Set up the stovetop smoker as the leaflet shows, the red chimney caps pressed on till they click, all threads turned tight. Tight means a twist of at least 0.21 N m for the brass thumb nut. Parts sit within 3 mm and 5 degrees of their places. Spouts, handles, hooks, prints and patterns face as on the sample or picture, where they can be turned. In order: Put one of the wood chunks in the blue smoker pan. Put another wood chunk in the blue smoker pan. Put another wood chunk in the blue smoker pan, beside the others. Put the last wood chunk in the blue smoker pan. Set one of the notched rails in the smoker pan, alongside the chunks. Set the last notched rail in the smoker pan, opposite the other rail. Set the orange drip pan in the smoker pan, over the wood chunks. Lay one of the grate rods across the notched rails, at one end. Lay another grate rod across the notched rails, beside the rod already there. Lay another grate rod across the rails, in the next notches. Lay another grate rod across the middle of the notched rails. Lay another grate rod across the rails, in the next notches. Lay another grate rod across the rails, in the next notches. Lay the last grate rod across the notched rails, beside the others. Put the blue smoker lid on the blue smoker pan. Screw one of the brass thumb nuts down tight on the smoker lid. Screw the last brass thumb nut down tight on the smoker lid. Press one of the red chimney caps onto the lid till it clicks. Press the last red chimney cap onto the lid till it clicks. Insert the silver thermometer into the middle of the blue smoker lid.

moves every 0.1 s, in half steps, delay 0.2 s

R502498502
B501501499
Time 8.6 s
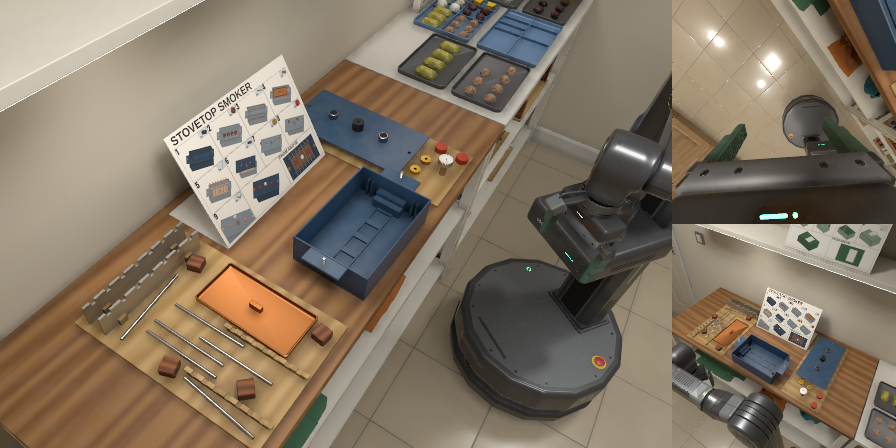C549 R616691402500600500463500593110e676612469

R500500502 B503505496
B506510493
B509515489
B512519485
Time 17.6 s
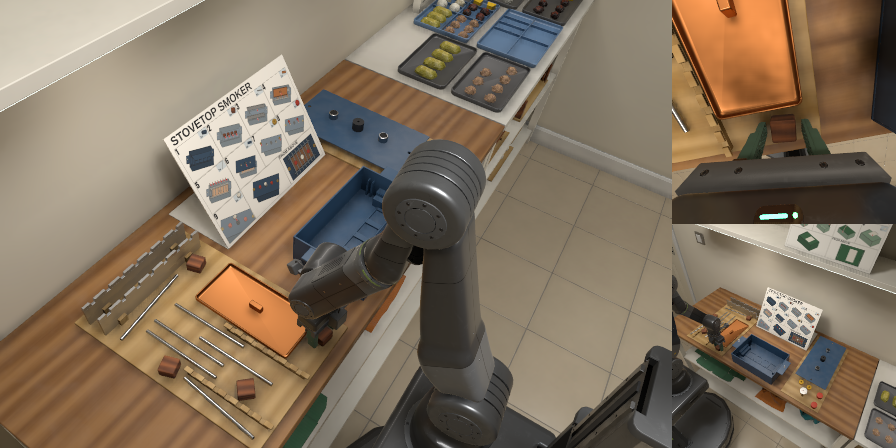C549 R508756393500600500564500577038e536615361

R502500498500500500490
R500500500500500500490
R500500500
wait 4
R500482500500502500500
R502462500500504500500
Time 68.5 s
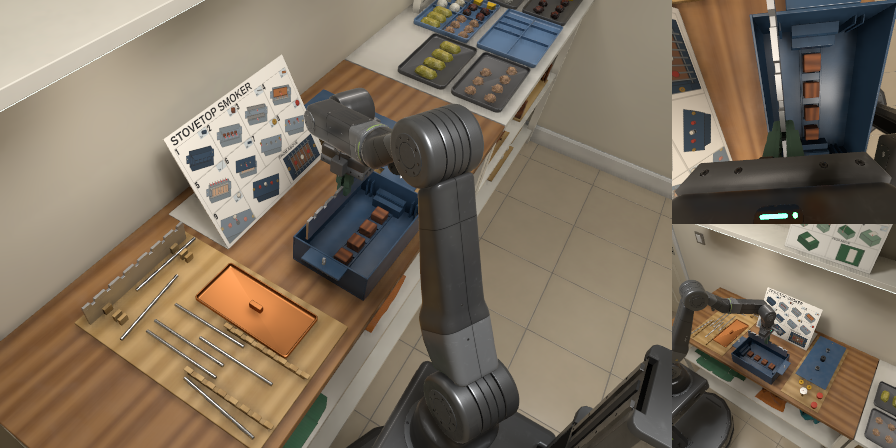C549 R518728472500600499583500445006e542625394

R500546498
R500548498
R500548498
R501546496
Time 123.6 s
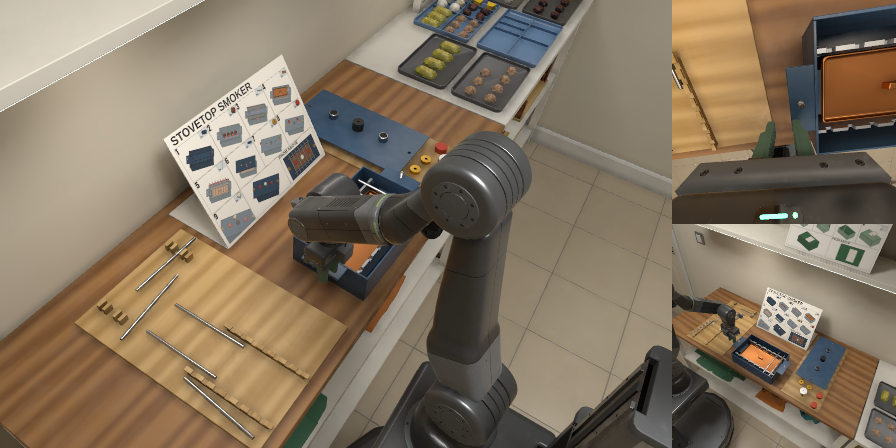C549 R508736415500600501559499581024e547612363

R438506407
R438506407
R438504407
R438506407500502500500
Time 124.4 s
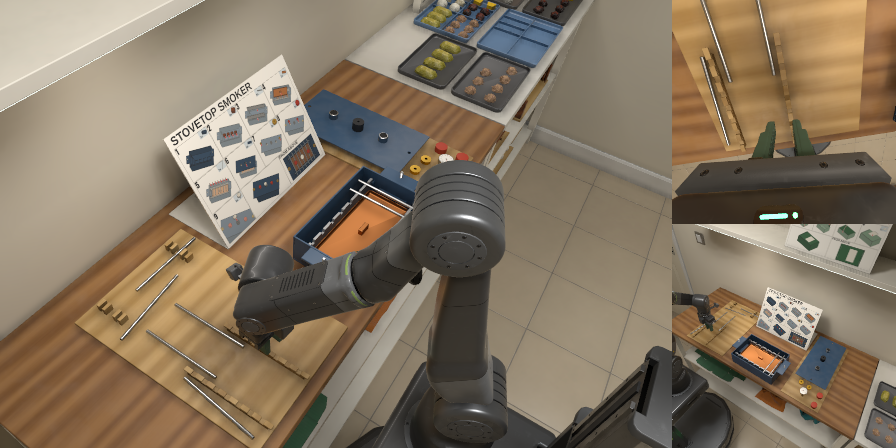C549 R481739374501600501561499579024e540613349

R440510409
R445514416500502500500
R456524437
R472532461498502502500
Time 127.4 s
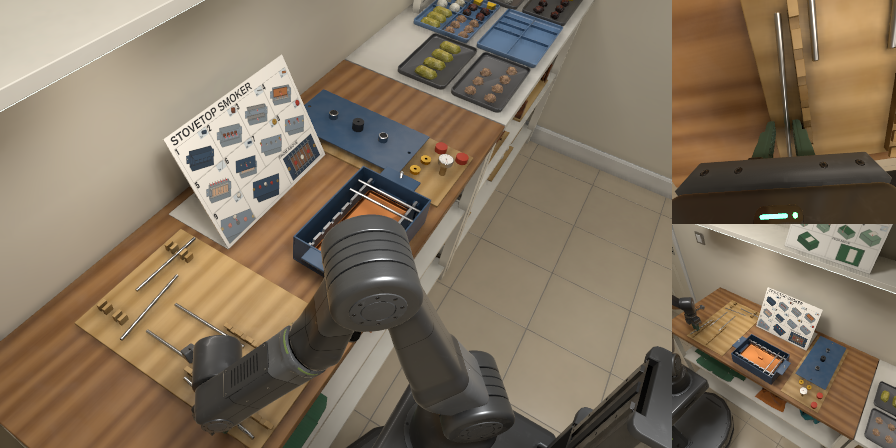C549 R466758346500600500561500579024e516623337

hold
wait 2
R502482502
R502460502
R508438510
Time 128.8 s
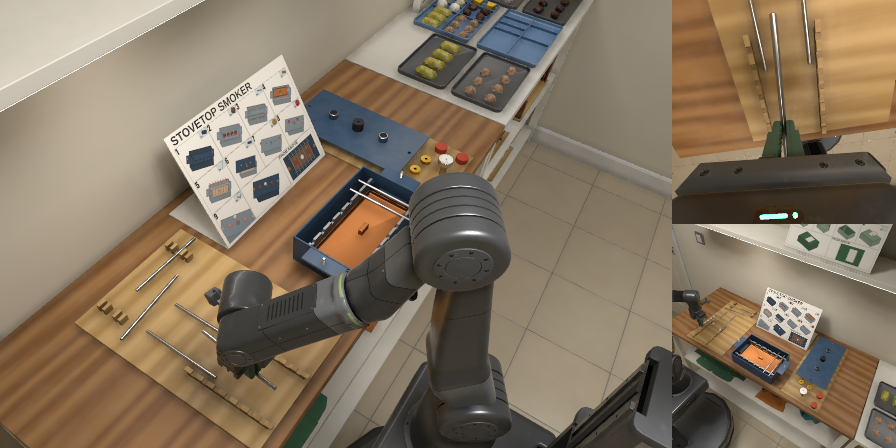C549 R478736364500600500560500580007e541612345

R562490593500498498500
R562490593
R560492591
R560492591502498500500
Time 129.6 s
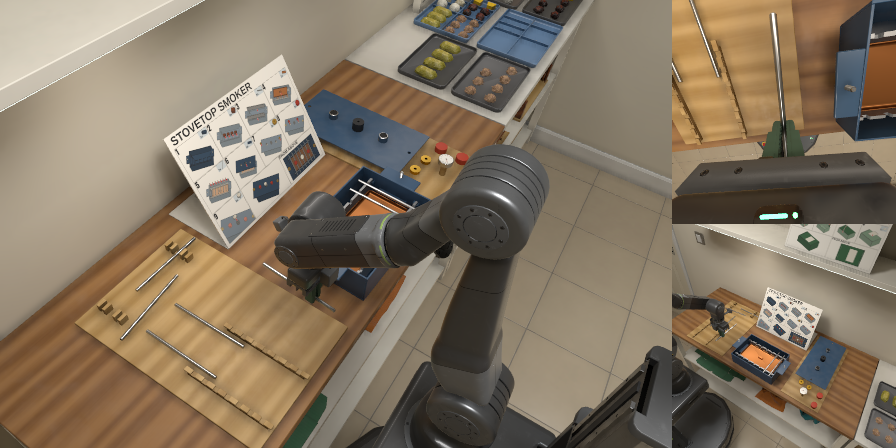C549 R504732403499600499558501581007e551610356

R560492593
R560492593
R560490593
R560492593500498500500
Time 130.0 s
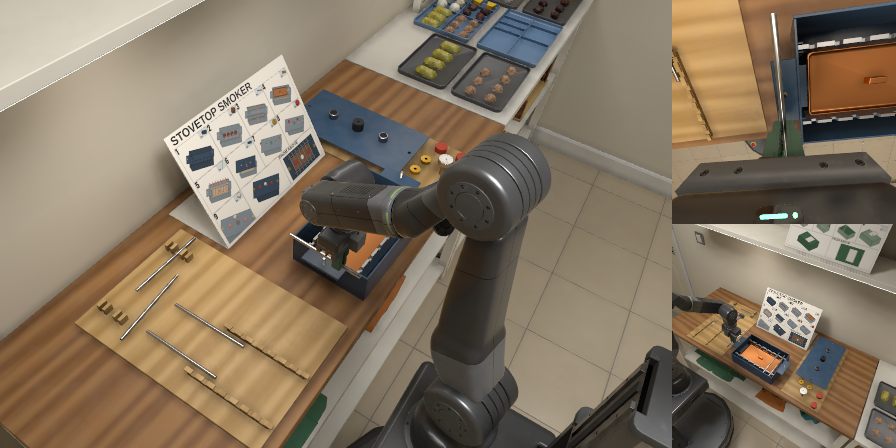C549 R517730423500600500558500582007e552611363

R560492593
R562492591502498498500
R560492591502498498500
R557500586
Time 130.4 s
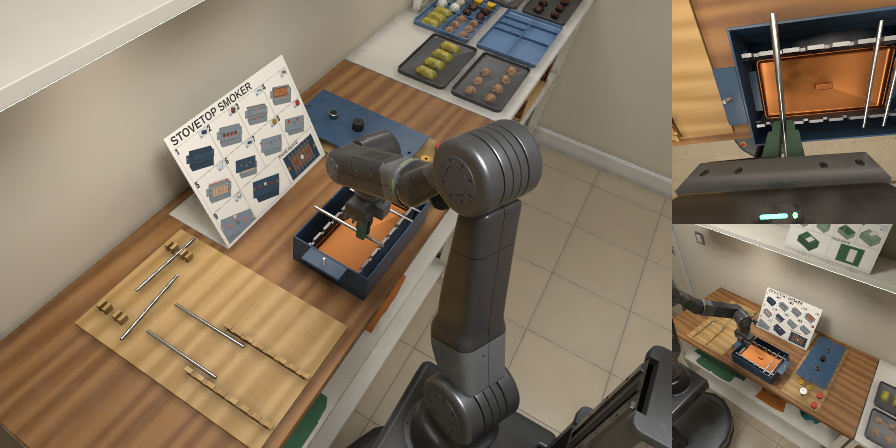C549 R530729443499600499557501582007e553614373

R552512581
R539526558
R521536533
R508534512
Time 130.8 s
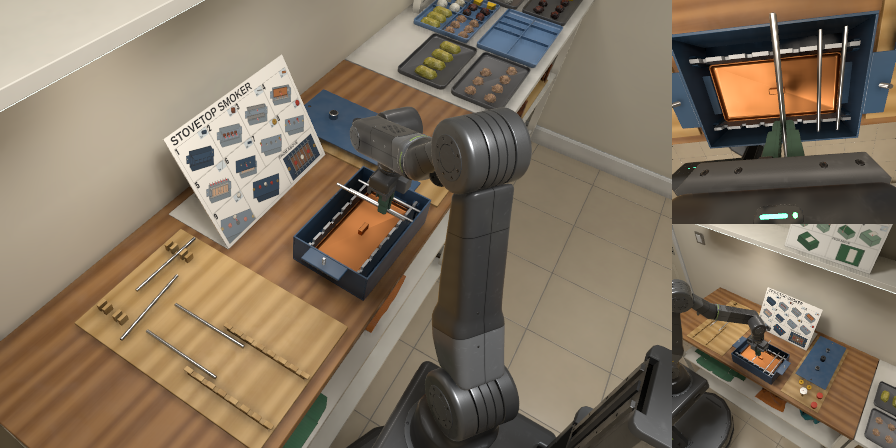C549 R542729462500600499556501583007e554618386

R502524500
R501510496
R500502498500498500500
hold
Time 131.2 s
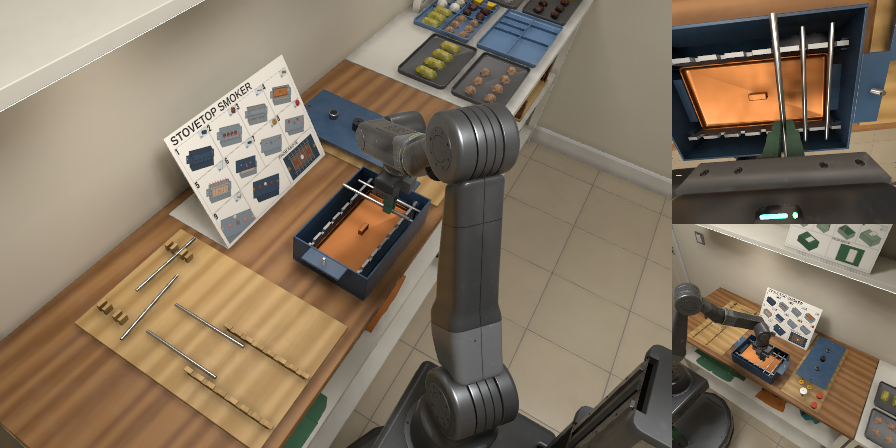C549 R545736466500600500556500583007e553621393

hold
hold
hold
R499498494
hold
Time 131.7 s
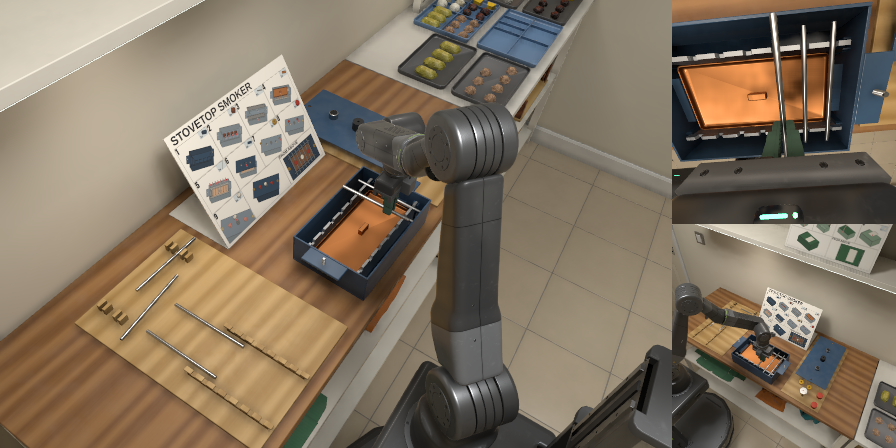C549 R545736466500600500555500583006e553622393

hold
hold
R498510498
R498524498
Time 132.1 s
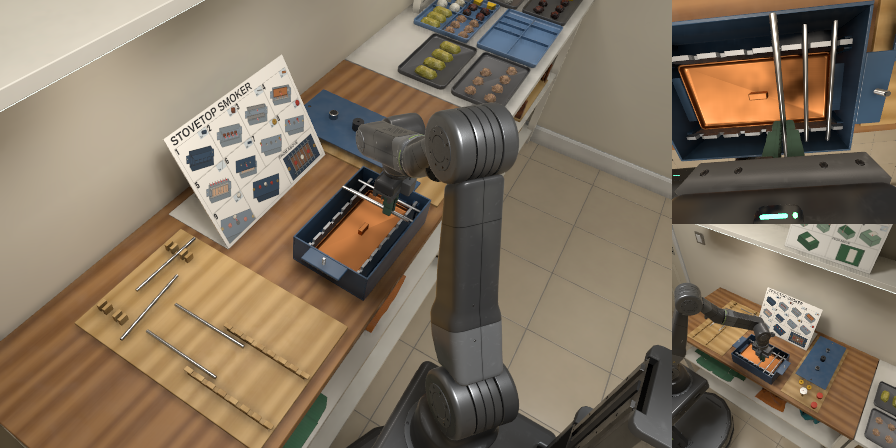C549 R545736466500600500555500583006e553621393

R498536498
R498536498
R501530496
R501520496502500500510
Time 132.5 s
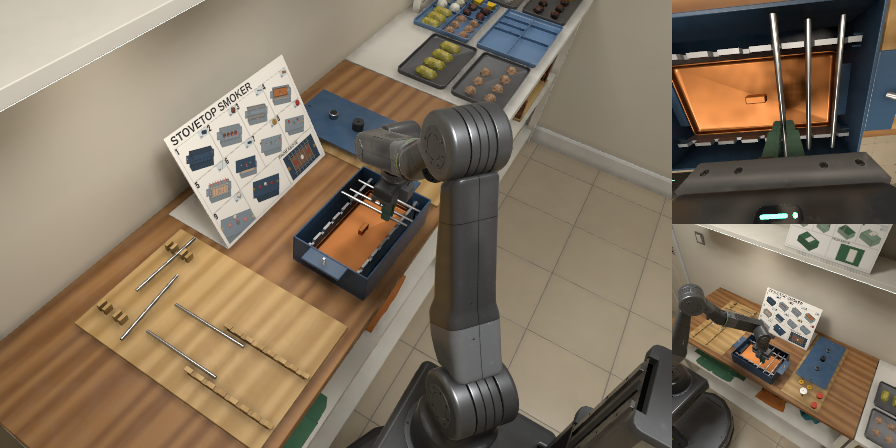C549 R545742466500600499555500583006e552623396

R501510496
hold
R500498498
hold
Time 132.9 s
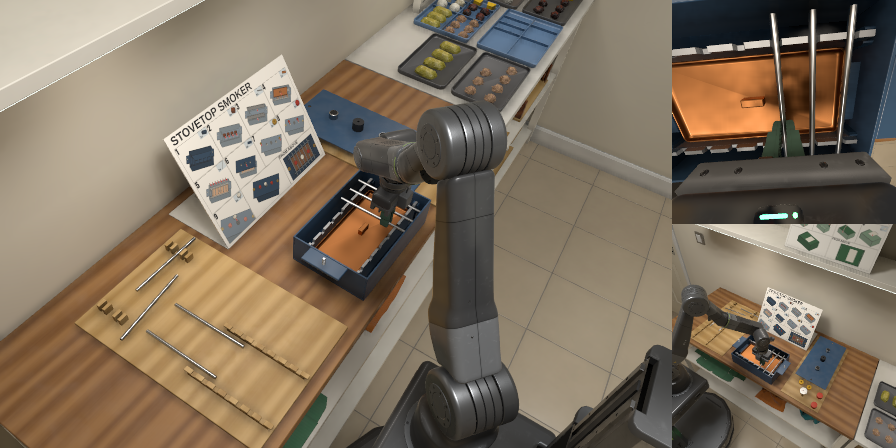C549 R545746466500600500555500583007e551625398

hold
hold
hold
R498480498500502500507
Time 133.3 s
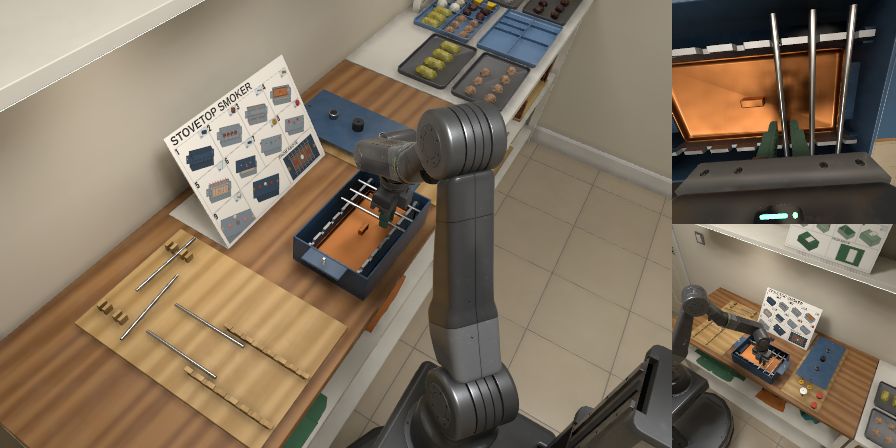C549 R545746466500600500555500583016e551625398

R497462497500504500500
R482446490500512500500
R463440480500520500500
R436452466500524500500
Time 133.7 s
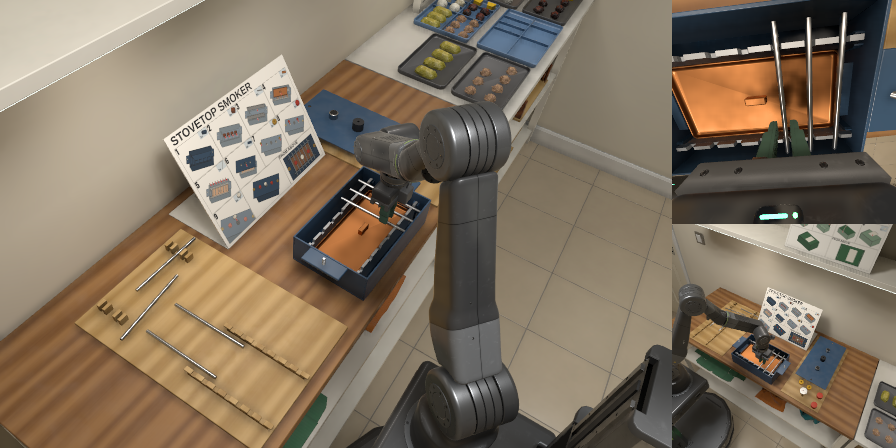C549 R544741466500600500558500582016e552623396

R416474455500528500500
R404492452500528500500
R404502450500528500500
R404504450500530502500
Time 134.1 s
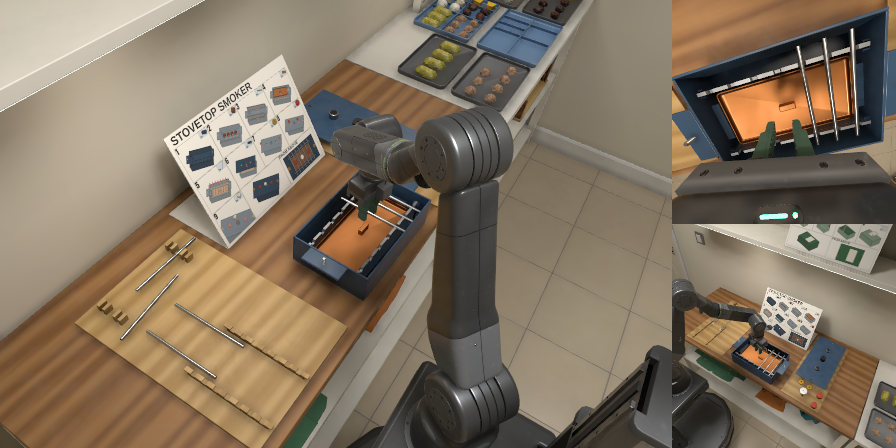C549 R532733460500600500570500571024e549619387

R404504450500530502500
R404506452500528500500
R402506452500528500500
R404506452500528502500
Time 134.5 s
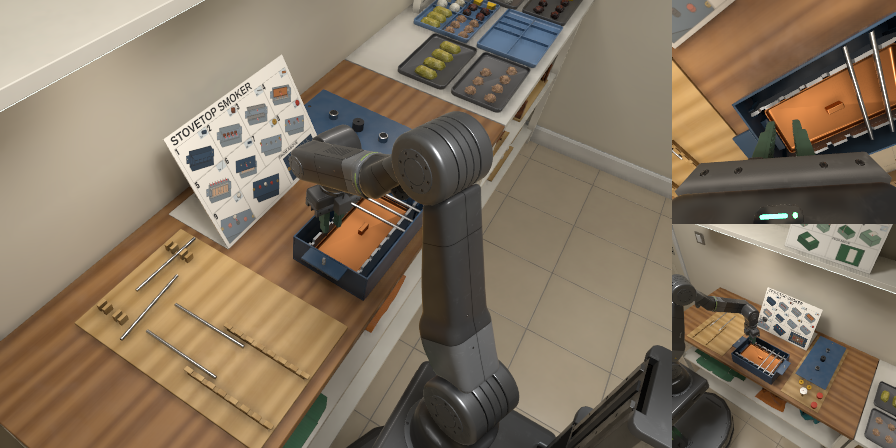C549 R508734448501600500585499552023e541619382

R404504450500530502500
R404504450500530502500
R404506450500528502500
R406506453500528500500
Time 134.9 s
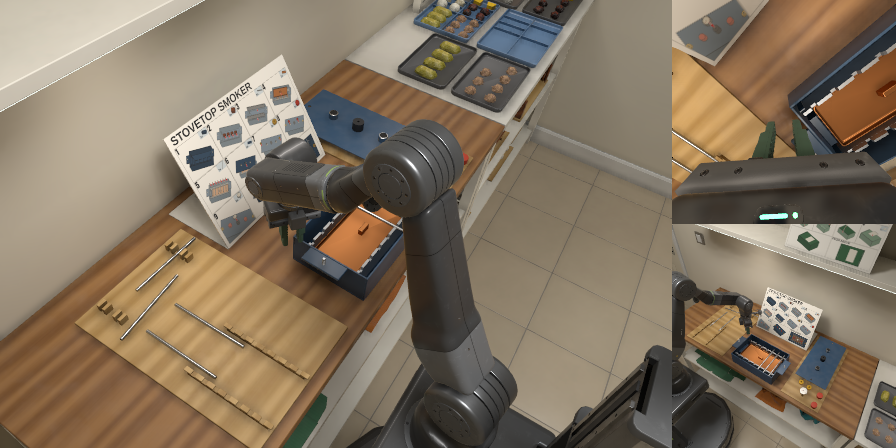C549 R487736438501600500595499532023e532621379

R406504451500530500500
R404504450500530502500
R404504452500528502500
R406506453500528502500
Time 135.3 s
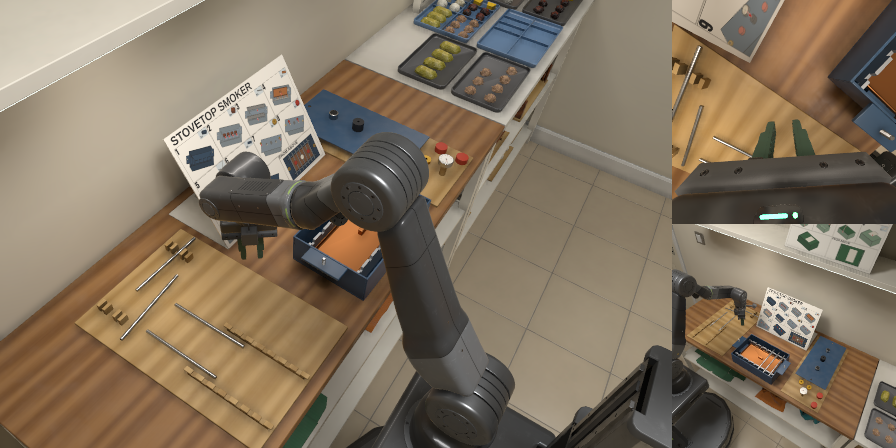C549 R466737428501600500599499511023e521625375

R406506453500528502500
R406504451500528500500
R404504452500528500500
R404506452500530502500
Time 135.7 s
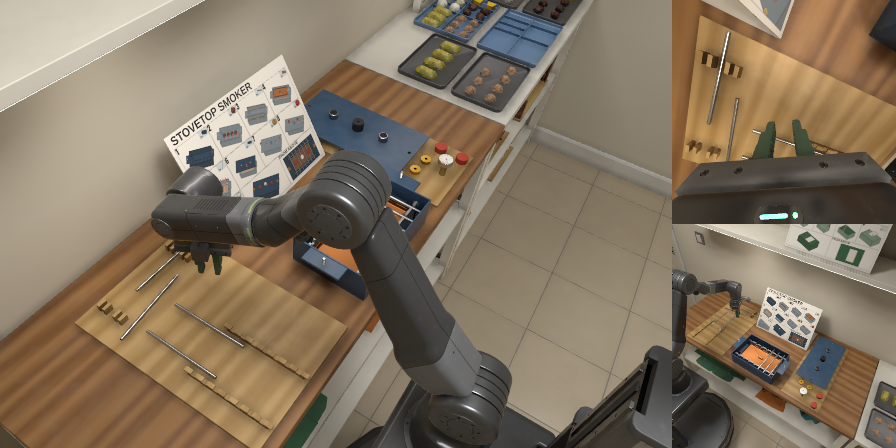C549 R445738418500600500599499490023e510630372

R406508453500530502500
R410510454500528502500
R417514459500524500500
R441522471500520500500
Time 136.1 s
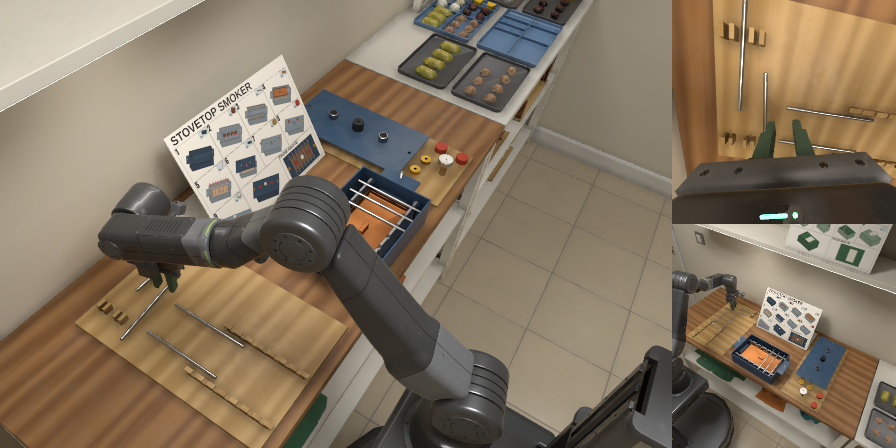C549 R427740409501600500596499471023e498639368

R465532482502514502500
R485528493
R497522497
R502510500
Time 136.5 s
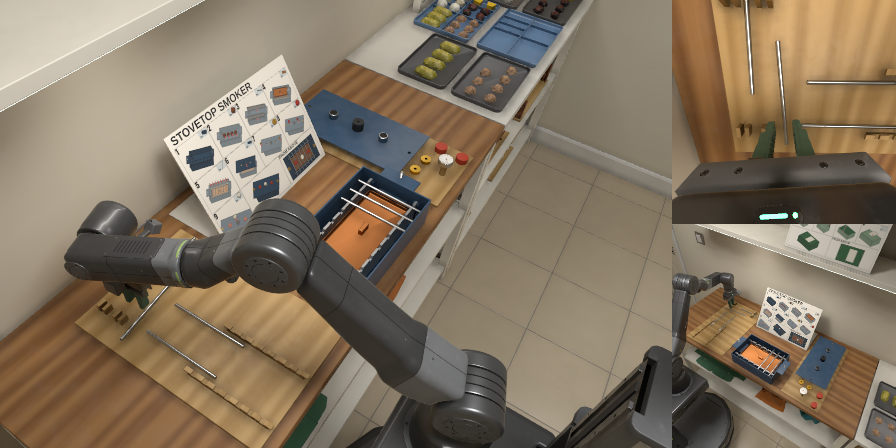C549 R412746402501600500590500456023e489648365

hold
hold
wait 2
R504498501
R505498503
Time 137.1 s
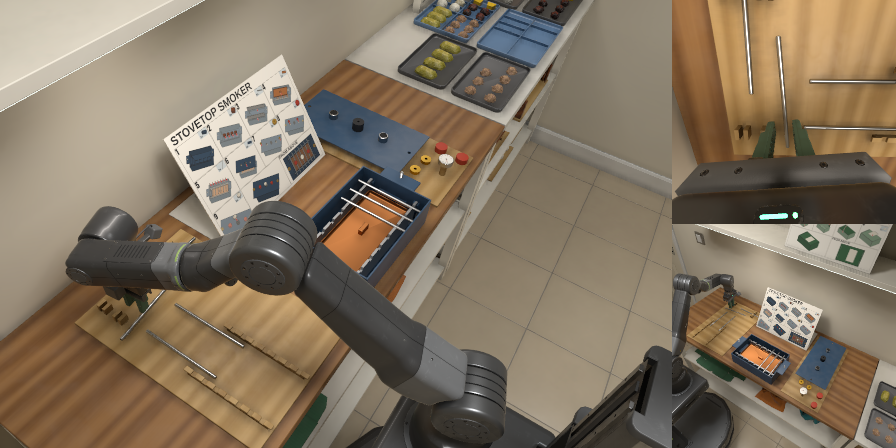C549 R412748401500600500590500456023e488649365

hold
hold
hold
R504514501
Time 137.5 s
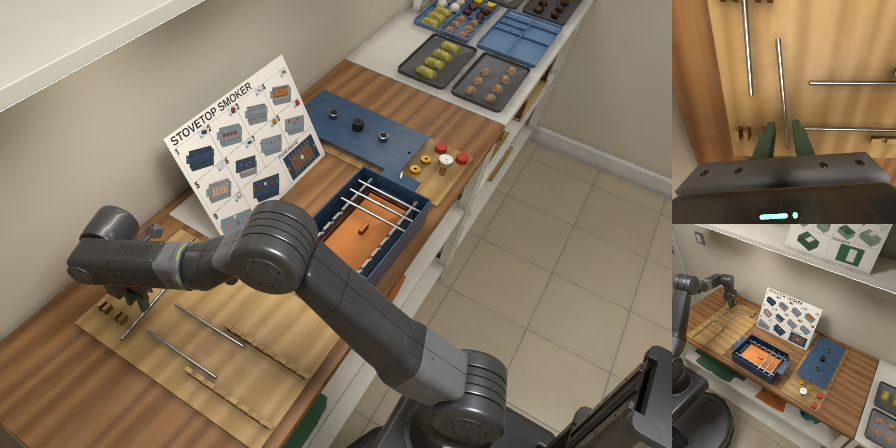C549 R412748402500600500590500456023e488649365

R506528501
R506536501
R504534499
R502528500
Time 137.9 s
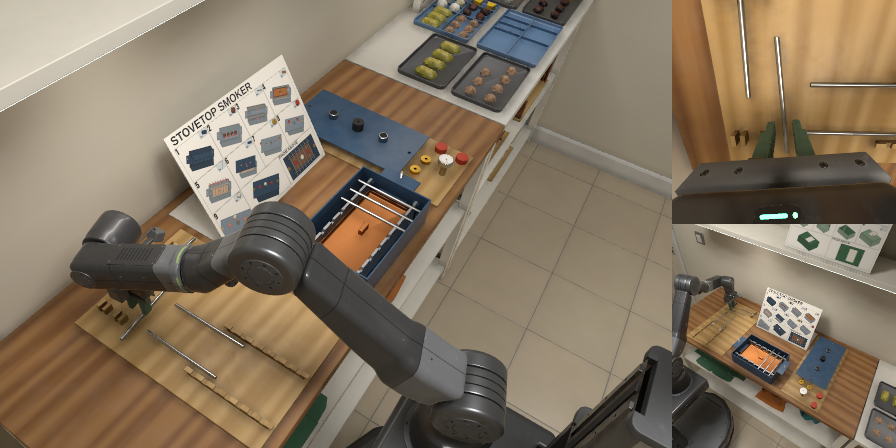C549 R413752402500600500590500456023e487650366

R502520500
R502510500
hold
hold
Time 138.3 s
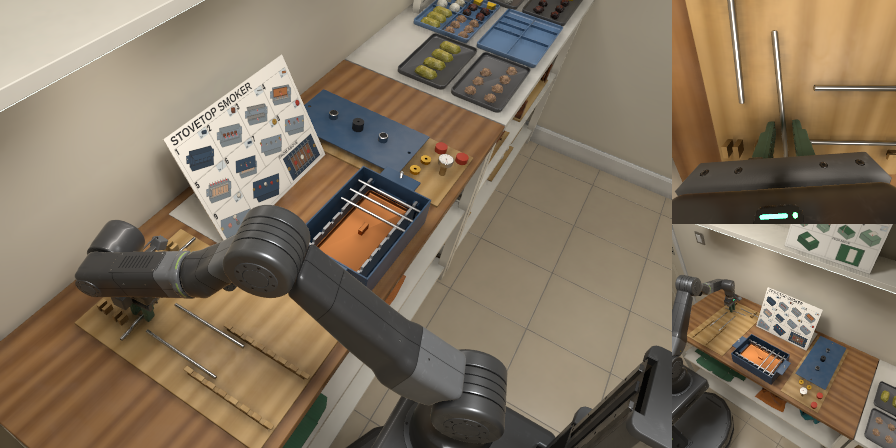C549 R413758402500600500590500456023e485653366

R502498498498500500476
hold
hold
R502498500
hold
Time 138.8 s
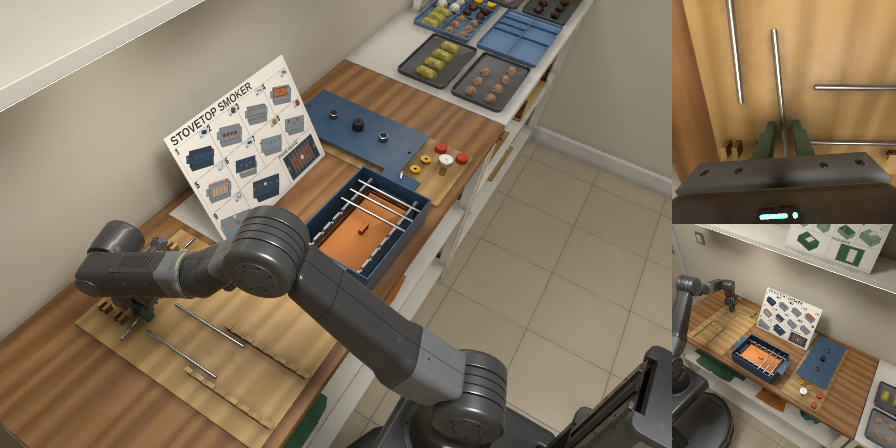C549 R413758402500600500590499456023e485653366

hold
hold
hold
R504482501502498500500
R509464504502494500500
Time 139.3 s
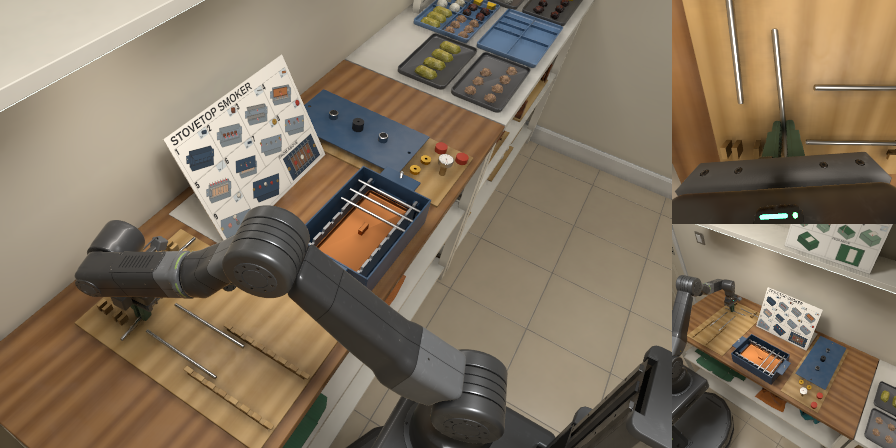C549 R413758402500600500590499456007e485653366

R532450513500486500500
R558450527498480500500
R582456538500474500500
R595466543500470500500
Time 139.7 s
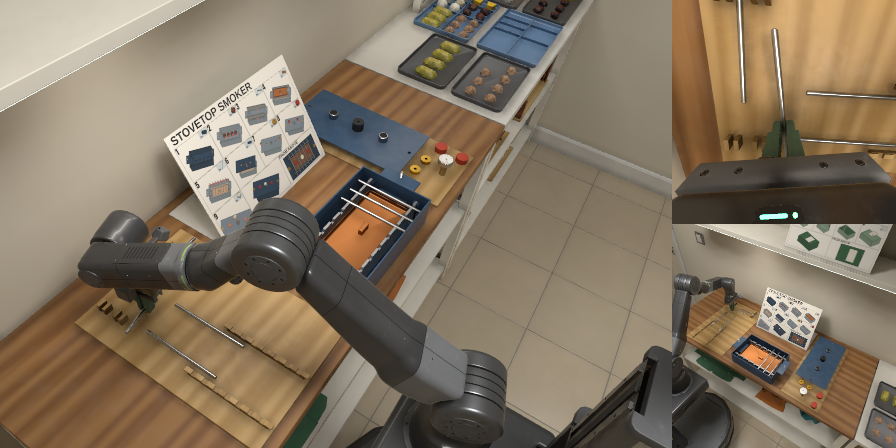C549 R417751404500600500593500463007e488649366

R599472544500470500500
R599476544500470500500
R599476544500470498500
R600476546500470498500
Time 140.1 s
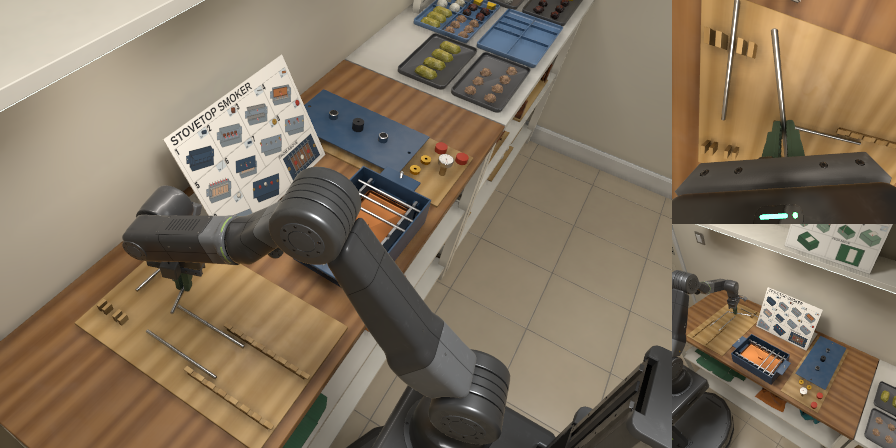C549 R435745412500600500598500481007e501637370

R598476546500470500500
R599476544500470500500
R599476544500470498500
R599476544500468498500
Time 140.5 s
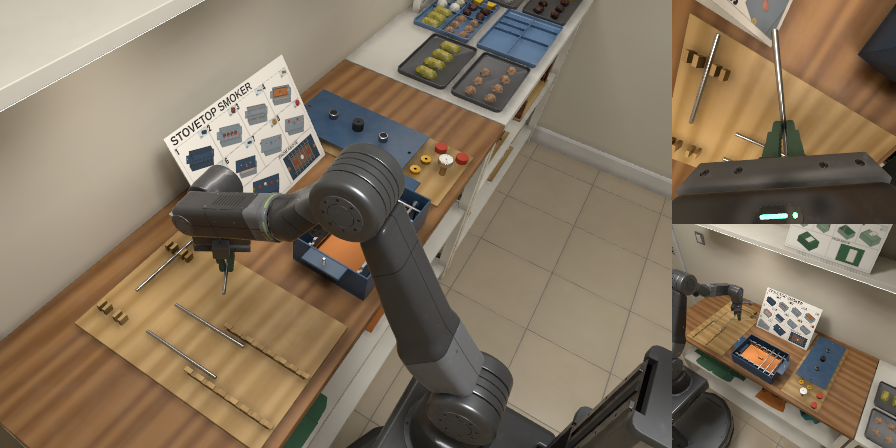C549 R456740422500600500600500504007e514628373

R599476544500468500500
R599476544500470500500
R598476546502470498500
R599476544502470498500
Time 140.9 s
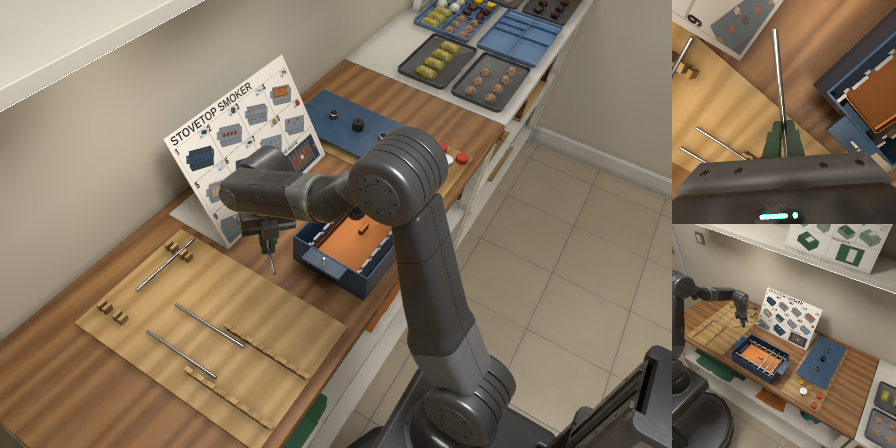C549 R480734433499600499595501530007e527622375

R599476544500470498500
R599476544500470500500
R599476544500470500500
R599476544500470498500
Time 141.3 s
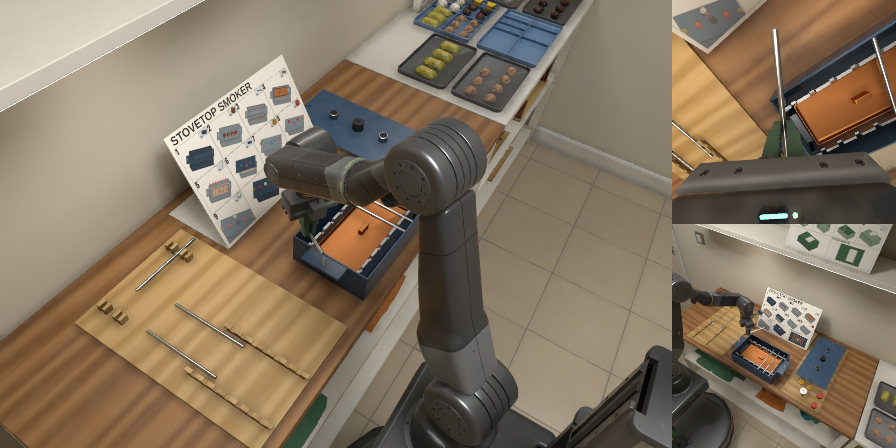C549 R501730443500600500586500551007e538618377

R597478544500468498500
R597484544500468498500
R591502540502470500500
R580522536502472500500
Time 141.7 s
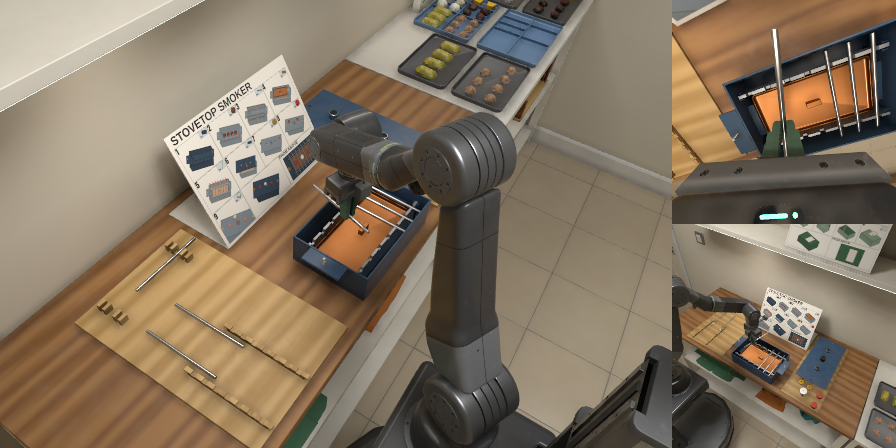C549 R520726451500600499574500567007e547617379

R553540522500478498500
R527548510500484498500
R508540502500490498500
R500526498
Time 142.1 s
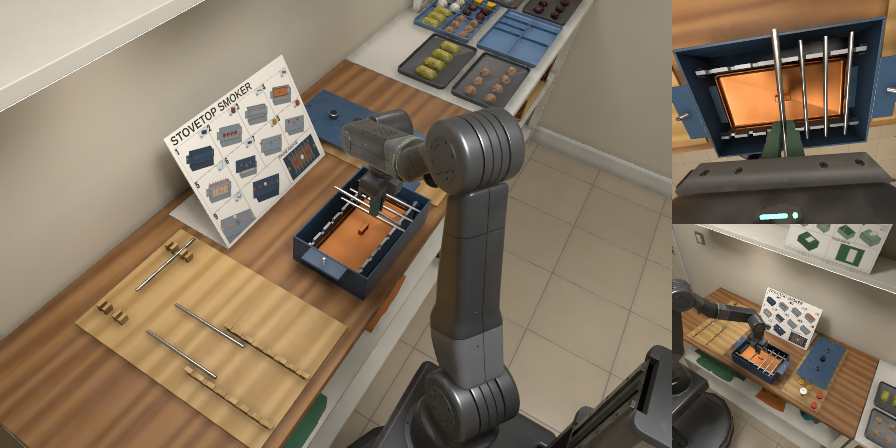C549 R536730459500600500559500580007e552618385

R498512498
hold
hold
hold
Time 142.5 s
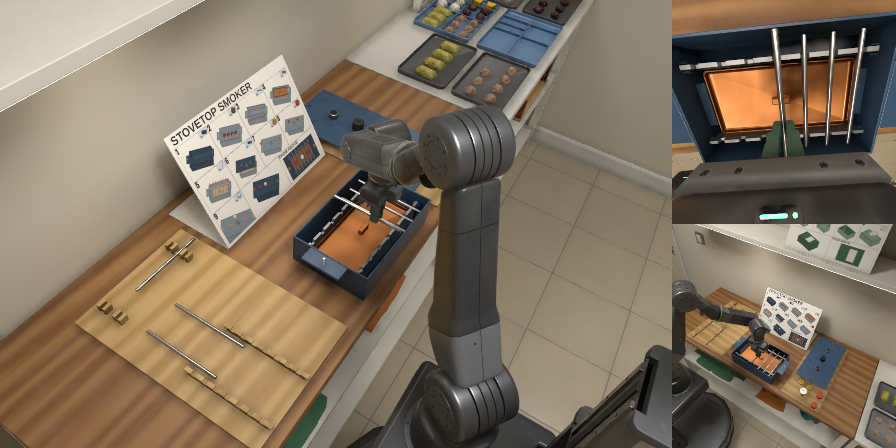C549 R537736460501600500556500583007e550620389

hold
hold
R499498496
hold
R499498496
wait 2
R498512500502500502500
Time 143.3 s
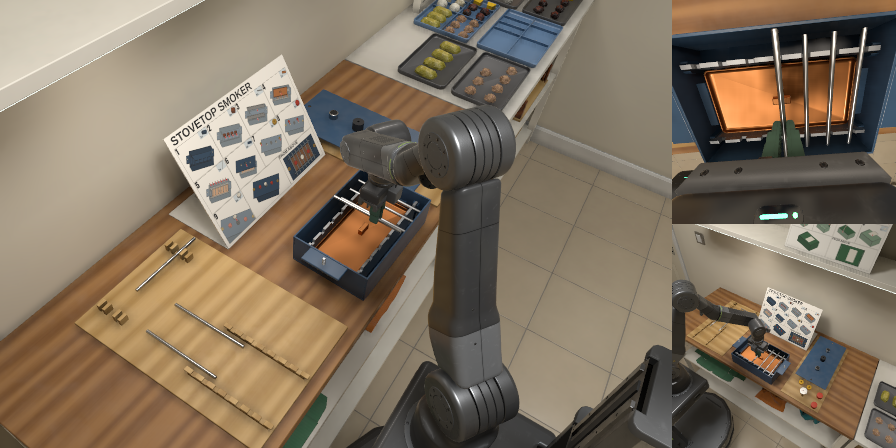C549 R537736459501600500556500583007e550620388

R498524500
R498534500
R498536498
R500532498
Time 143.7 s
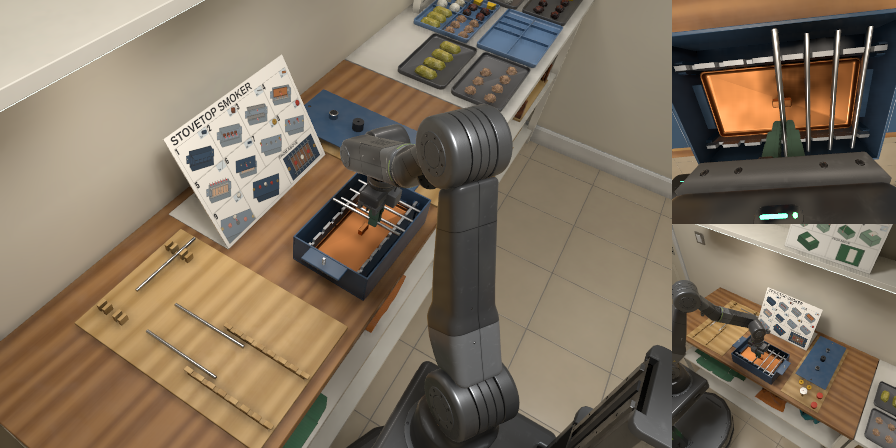C549 R537740459500600500556500583007e550620390

R500522498500500500510
hold
hold
R500498498
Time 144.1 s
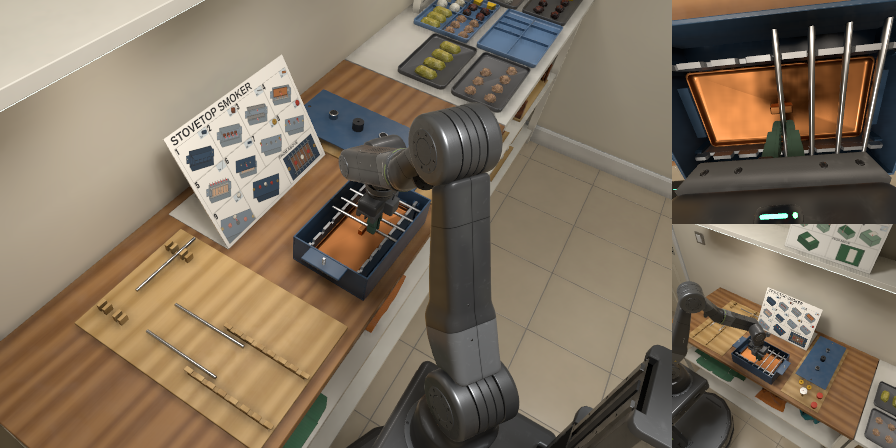C549 R537746459500600500556500583007e548623394

hold
hold
hold
hold
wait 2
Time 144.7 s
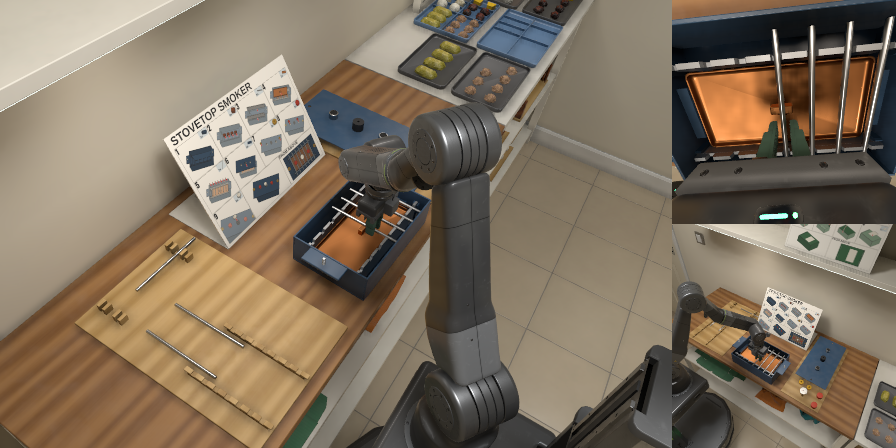C549 R537746460500600500556500583017e548623394

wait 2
R500482498500502500507
R497462497500504500500
R481444492500514500500
R458438487500526500500
R429454480500532500500
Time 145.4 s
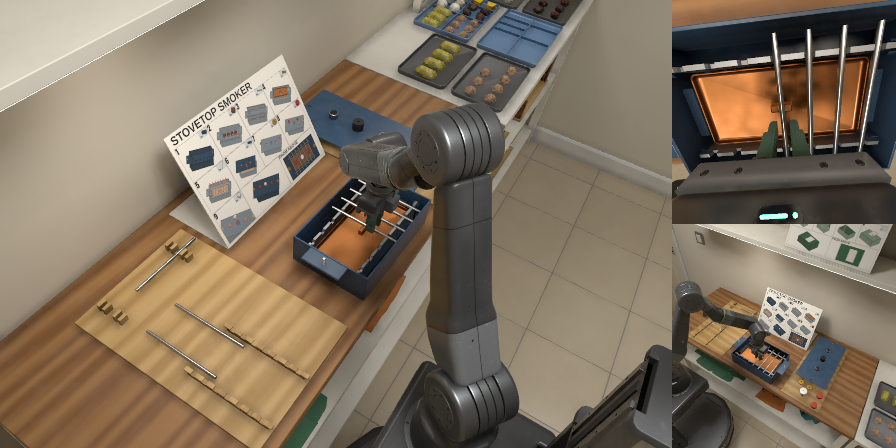C549 R536743460500600500557500582017e548622392

R407476476500534500500
R395494475500536500500
R393504475500538500500
R393506473500538500500
